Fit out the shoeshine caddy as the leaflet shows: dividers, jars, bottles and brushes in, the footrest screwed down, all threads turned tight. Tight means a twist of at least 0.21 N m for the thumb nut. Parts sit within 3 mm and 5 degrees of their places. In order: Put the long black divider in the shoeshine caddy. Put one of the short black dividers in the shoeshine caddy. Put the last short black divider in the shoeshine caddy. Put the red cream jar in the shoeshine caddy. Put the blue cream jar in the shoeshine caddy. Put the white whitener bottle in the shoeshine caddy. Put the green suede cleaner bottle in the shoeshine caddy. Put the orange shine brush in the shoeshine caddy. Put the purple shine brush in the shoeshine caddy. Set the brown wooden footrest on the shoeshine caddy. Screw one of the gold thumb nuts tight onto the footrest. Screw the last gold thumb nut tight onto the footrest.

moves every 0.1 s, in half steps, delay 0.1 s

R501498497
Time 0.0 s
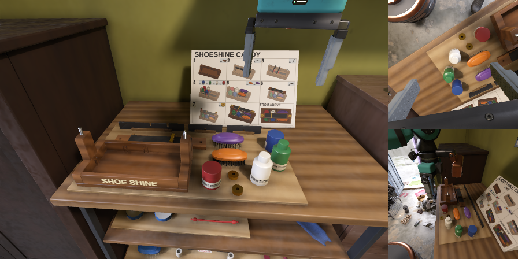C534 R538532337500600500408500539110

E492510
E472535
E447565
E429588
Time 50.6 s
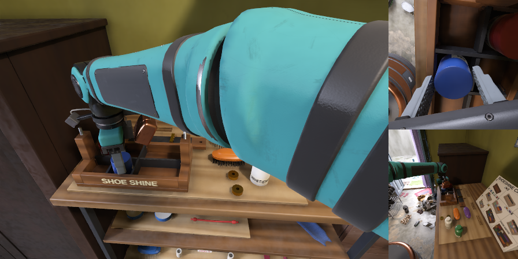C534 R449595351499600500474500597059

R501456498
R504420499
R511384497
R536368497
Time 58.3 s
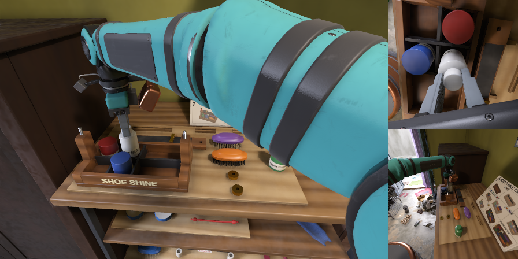C534 R451583369500600500473500596027

R501524498
hold
hold
hold
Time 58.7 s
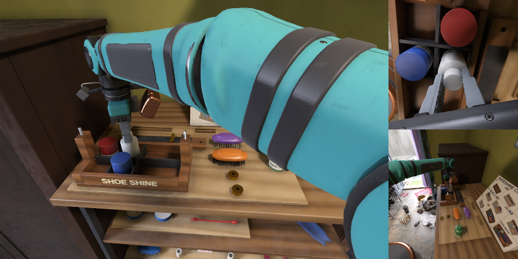C534 R451586369500600500473500596027

R501498496500500500515
R501498496500500500509
hold
hold
R501492498
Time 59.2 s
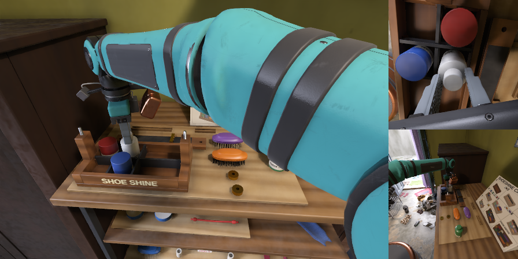C534 R451586368500600500473500596036

R502470499
R507442498
R526408497
R549388495
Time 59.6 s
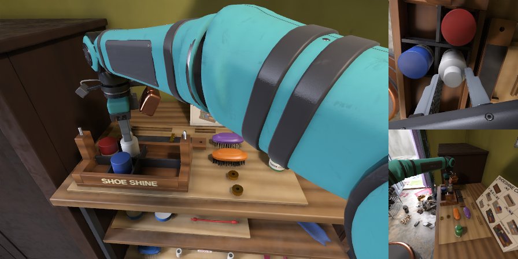C534 R451581368500600500473500596036

R591400492
R625426489500500500512
R653458486
R664478485500498500500
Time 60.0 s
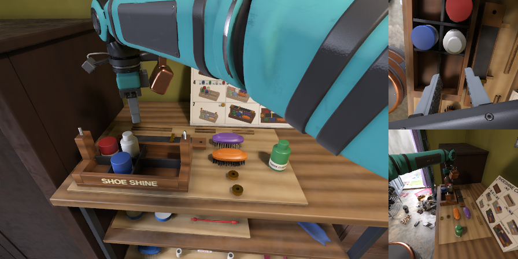C534 R466567368499600500473500596048

R668492486
R668496487
R668498486501498498500
R670496486
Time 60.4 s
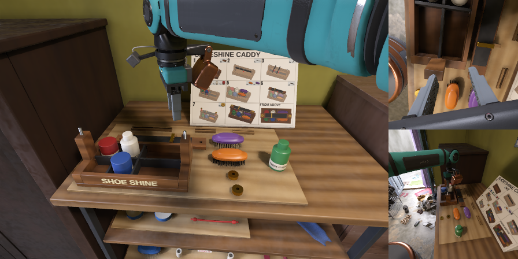C534 R493565366499600500473500596048

R671496485
R671496485
R669498485501498498500
R669498487
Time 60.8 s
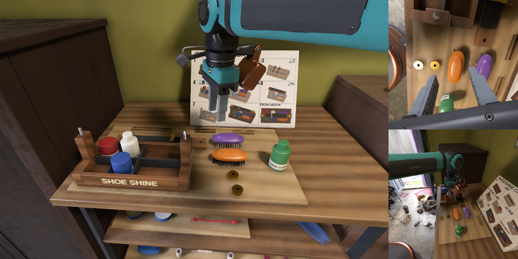C534 R521565364499600500472500596048

R669500487
R667508488501498498500
R650528487
R624550490
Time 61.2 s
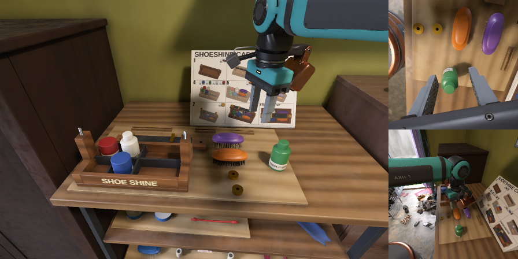C534 R544566362499600500471500596048

R586564493
R550568495
R524550497
hold
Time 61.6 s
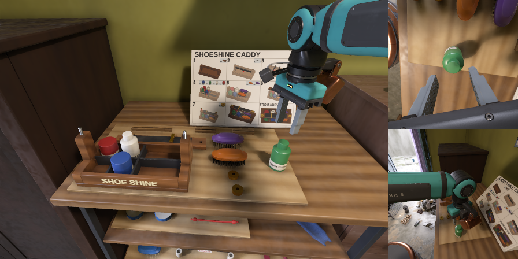C534 R561576361499600500470500595048

hold
hold
hold
R501516498
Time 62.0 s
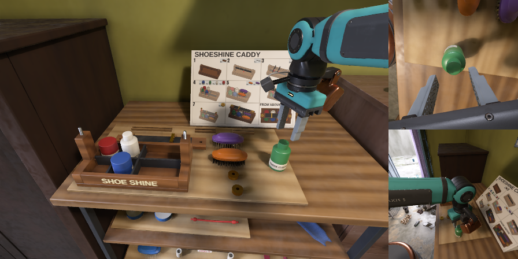C534 R562579361500600500470500596048

R500532500
R500544500
R501546498
R501542496
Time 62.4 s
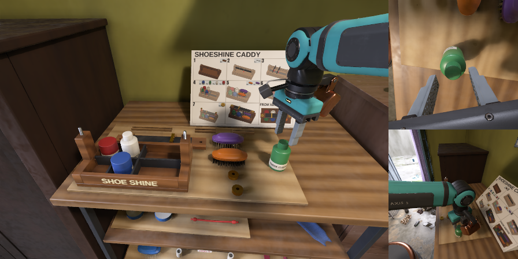C534 R562585361500600500470500596048

R501536498
R501524498
hold
hold
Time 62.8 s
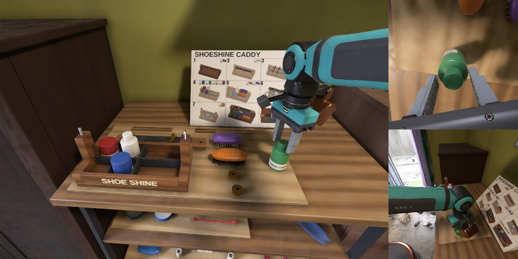C534 R562590362500600500470500596048

R503498497502500501460
R503498497500500500460
R501498496500500500460
R501498498500500500473
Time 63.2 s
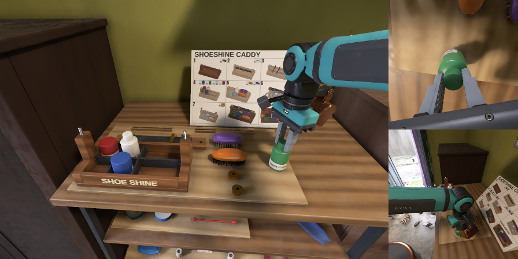C534 R562590361500600500470500596027

hold
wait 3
R501472498
R501442498
R501398498
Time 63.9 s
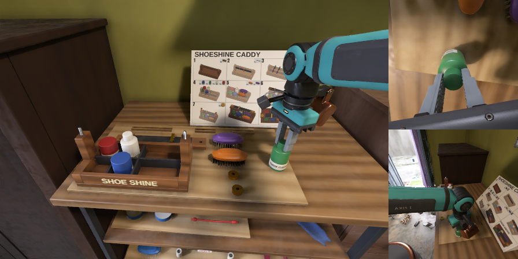C534 R562589362500600500470500596027

R501368496
R499350497
R493346496
R468352496
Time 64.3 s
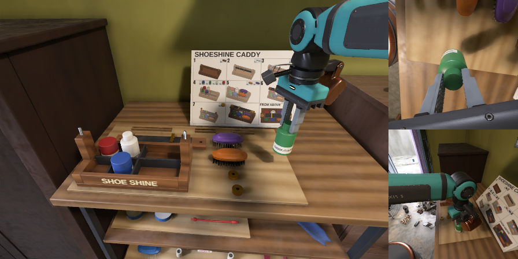C534 R562568361500600500470500596027

R437368493
R396402491
R366440488
R347470486499502502500
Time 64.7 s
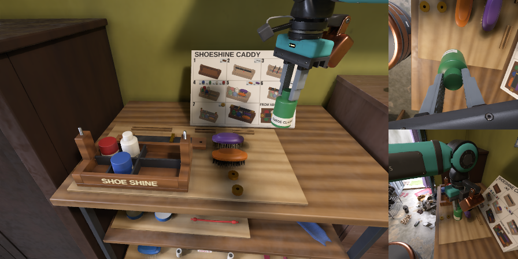C534 R551548361500600500470500596027

R341486486
R339492486
R337498486
R335498486
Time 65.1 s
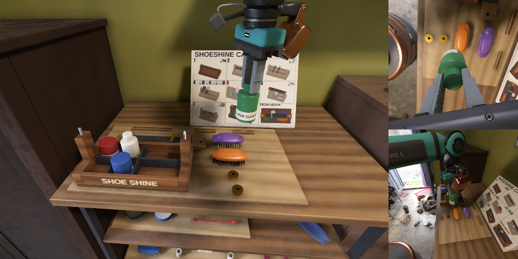C534 R525546359500600500471500596027

R335498486499502502500
R335498486
R335498486
R336498485
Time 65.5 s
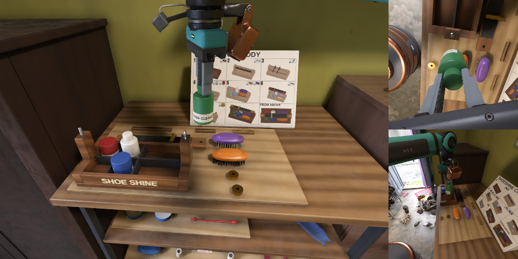C534 R498546357500600500472500596027

R336498486502502501500
R336498486
R335500486
R335500487499502502500
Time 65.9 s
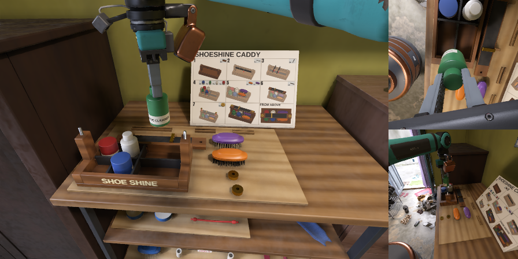C534 R475546356501600500473500596027

R337504487
R347518489
R363538487
R393564489
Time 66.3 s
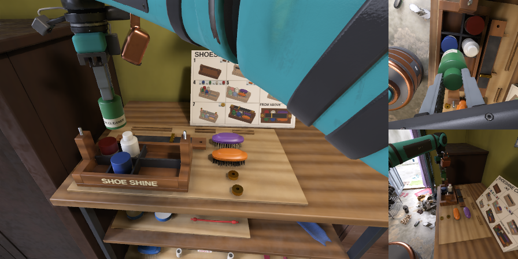C534 R448547354500600500474500596027

R425586492
R458602495
R482606497
R495598496
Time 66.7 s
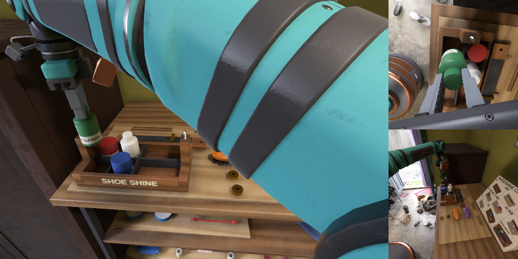C534 R433562353500600500474500596027

R499580496
R501550496
R501524496
hold
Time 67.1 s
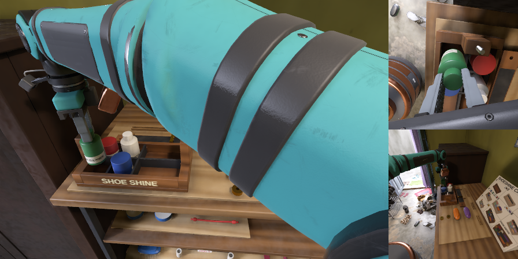C534 R432575353500600500474500596027

R501498498
hold
hold
R501510498
R502524499500502500500
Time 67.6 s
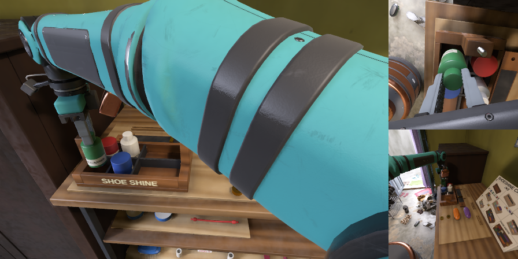C534 R432576353500600500474500596027

R502536499
R503540497
R501540496
R501534496
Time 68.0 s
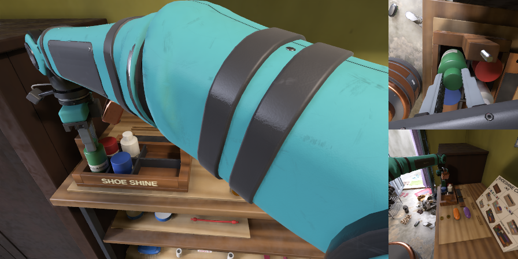C534 R433583353500600500474500597027

R501524498
hold
hold
hold
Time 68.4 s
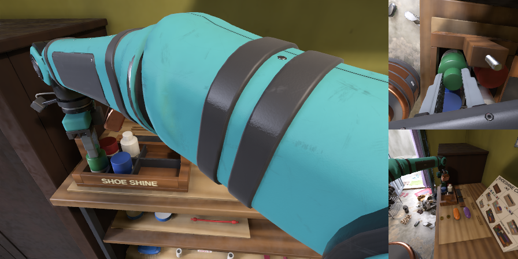C534 R433586353500600500474500597027

hold
R501498496500500500515
R501498496500500500509
hold
hold
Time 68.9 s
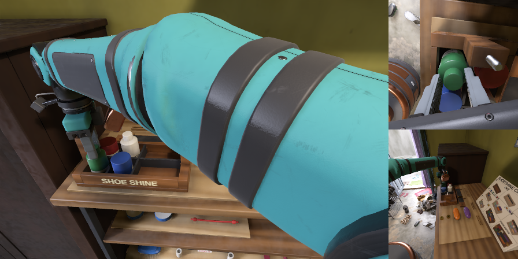C534 R433586353500600500474500597036

R502482499
R502458499
R513426499500490500500
R527396501500476500500
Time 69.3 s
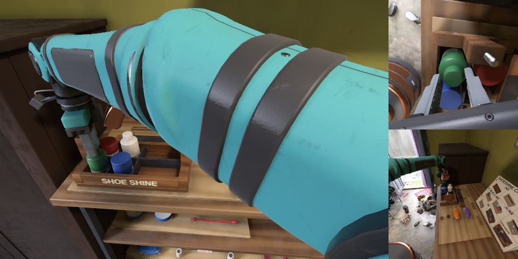C534 R433581353500600500473500596036

R559394506500452500500
R593418511500422500500
R623452516500398500530
R638478517500384500500
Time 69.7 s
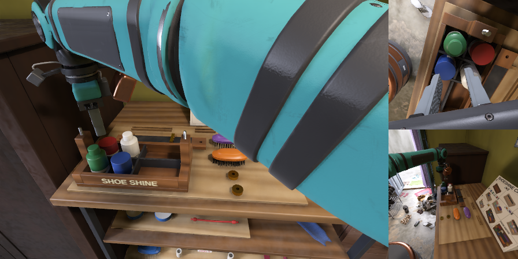C534 R445567355500600500440500580039

R644490518502378501500
R644494517501376499500
R644496517502376499500
R643496518502376499500
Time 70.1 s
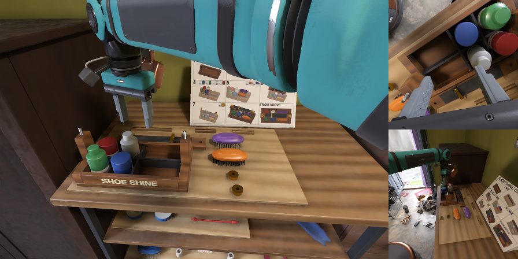C534 R469567358500600500403500523066

R644496519502376500500
R645496519502376500500
R645498519500376498500
R645498518501376498500
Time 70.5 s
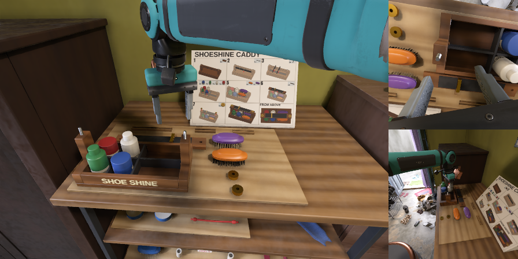C534 R492566362500600500411500455066

R645500519501378498500
R644500518500378500500
R633518515500388500500
R610546514502406499500
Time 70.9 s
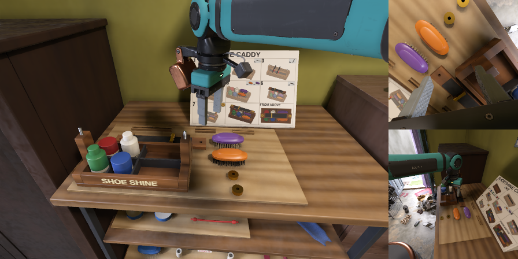C534 R515567365499600500459500409066

R580574508502432499500
R549596504501456498500
R527598501500476498500
R512590500
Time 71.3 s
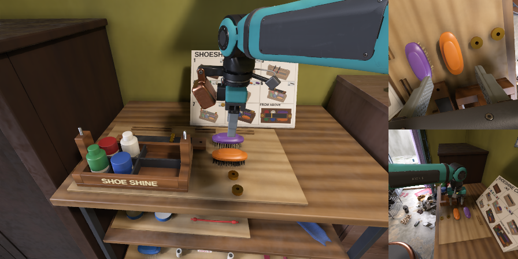C534 R526582367500600500490500401066

R506566499
R502538498
hold
hold
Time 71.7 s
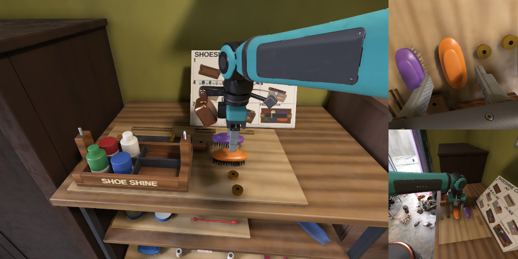C534 R526590367500600500491500400066

hold
hold
R500514498
R500530498
R500542498
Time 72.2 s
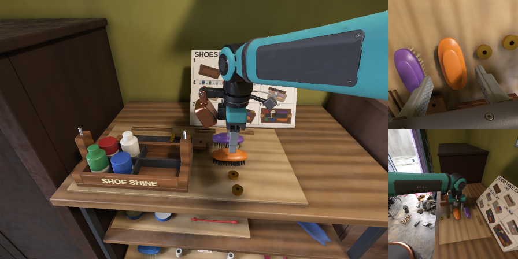C534 R526593367500600500491500400066

R500542498
R502538498
R502534498
R502524498
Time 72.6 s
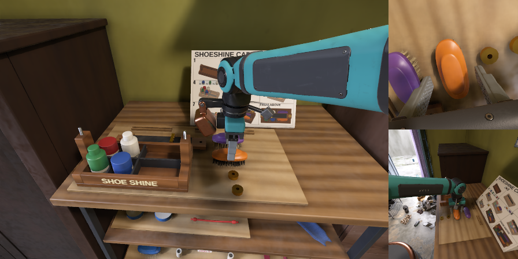C534 R526600367500600500491500400066

hold
hold
R500498498502500502460
R500496498500500502460
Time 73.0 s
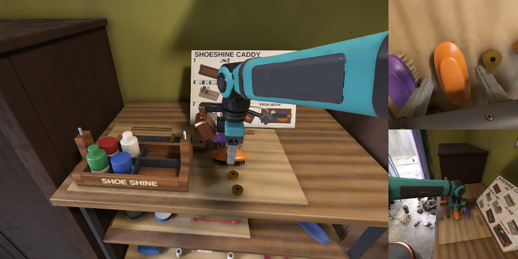C534 R526602367500600500491500400064

R502496498500500500460
R502496498500500500460
R502496498500500500490
R500496496500500500490
R500496498500500500490
hold
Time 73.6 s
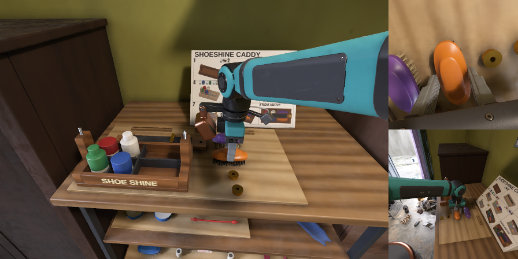C534 R526601367500600500491500400044

hold
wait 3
R502472498
R502442498
R502400498
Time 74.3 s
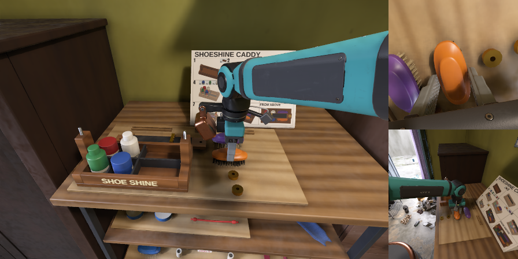C534 R526600367500600500491500400044

R502372496
R500352496
R498346496
R483348491
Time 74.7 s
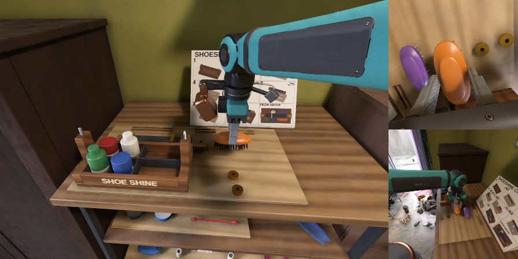C534 R526580367500600500491500400044

R463362485
R423398471
R386440460
R359474450
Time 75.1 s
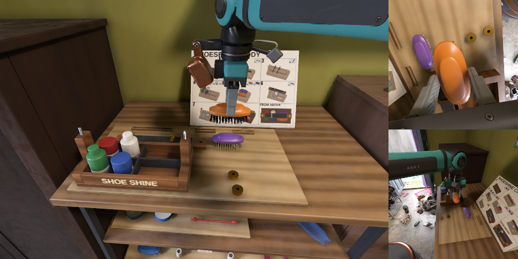C534 R521560365500600500491500400044

R349490445
R349494445
R351500445
R361516450
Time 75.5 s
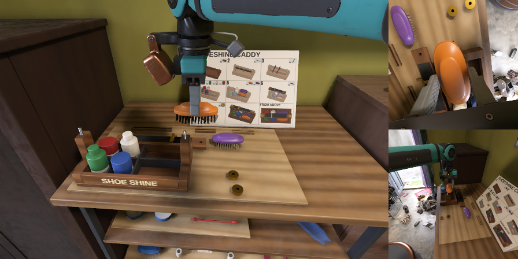C534 R494557356501600500491500400044

R378536457
R415566469
R450590480
R479606490
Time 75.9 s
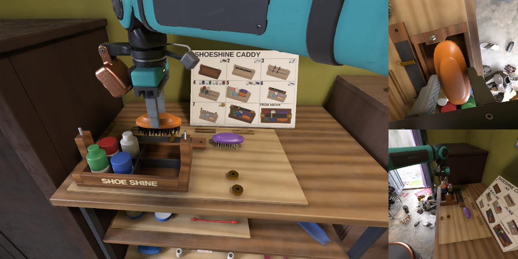C534 R475564350501600500491500400044

R493608495
R500598496
R502582496
R502552496
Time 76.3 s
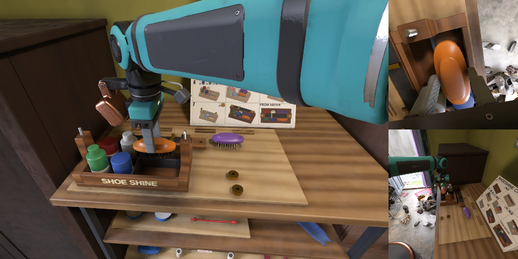C534 R474582350500600500491500400044

hold
hold
hold
R500498498
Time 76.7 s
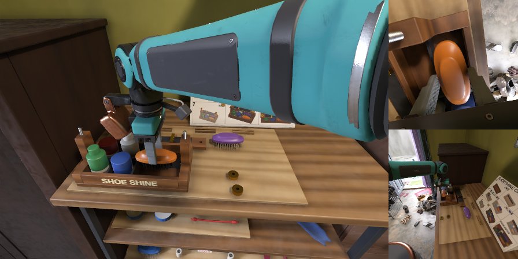C534 R474587349500600500491500400044

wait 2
R502516498
R502534498
R502550498
R500552498
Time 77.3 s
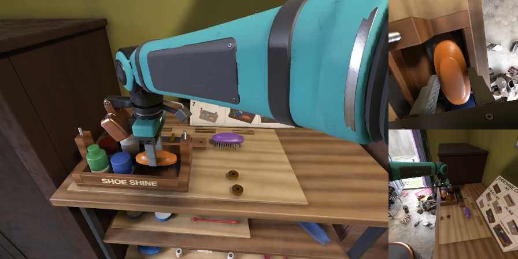C534 R474590349500600500491500400044

R502538498
hold
hold
hold
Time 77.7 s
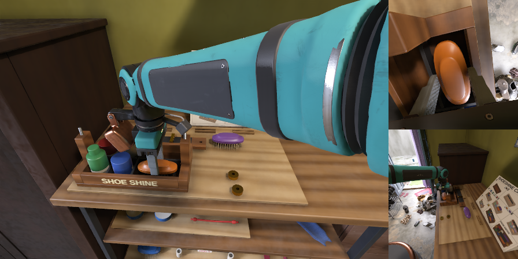C534 R474597349500600500491500400044

hold
R500498498502500500514
R500498498502500500510
hold
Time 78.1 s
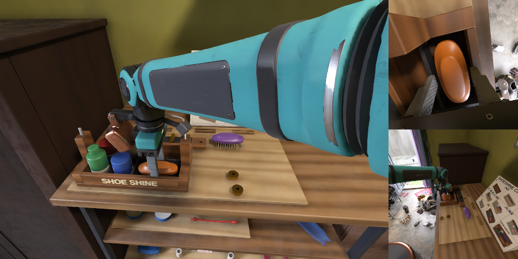C534 R474597349500600500491500400054

hold
R502486498
R502462498
R502426498
R504392500
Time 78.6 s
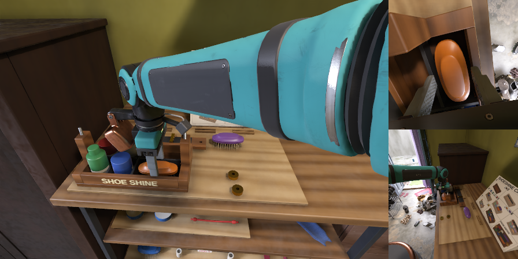C534 R474594350500600501491501400054

R517374511
R540372525
R570392544500500500512
R598426564
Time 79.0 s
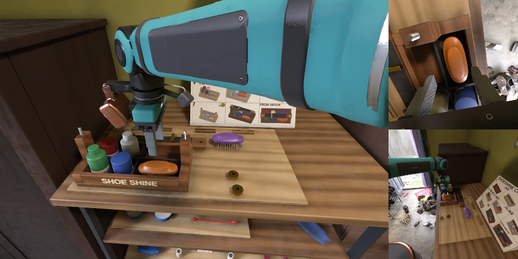C534 R477575352500600501491501400054

R617458576
R628480583
R630490585
R632496585
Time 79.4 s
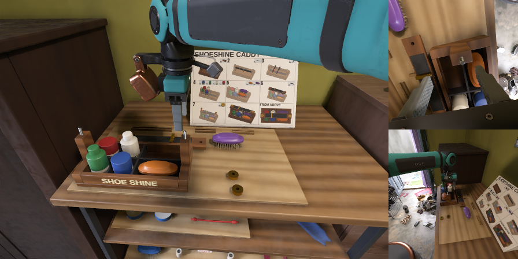C534 R496567365499600500491500400066

R632502587
R632508587
R621522580
R602546565
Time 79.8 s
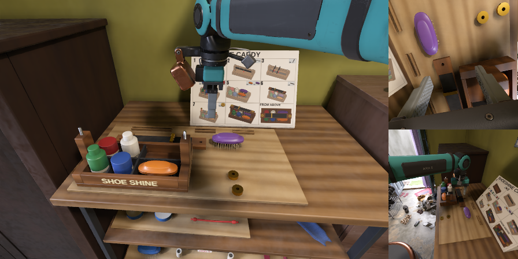C534 R517568379499600500491500400066

R576572547
R549590530
R527592516
R513584507
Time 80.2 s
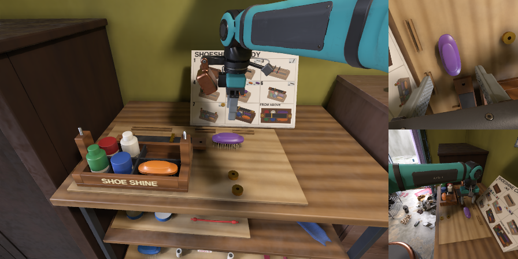C534 R528578387500600500491500400066

R506564501500500500500
hold
R502514498
hold
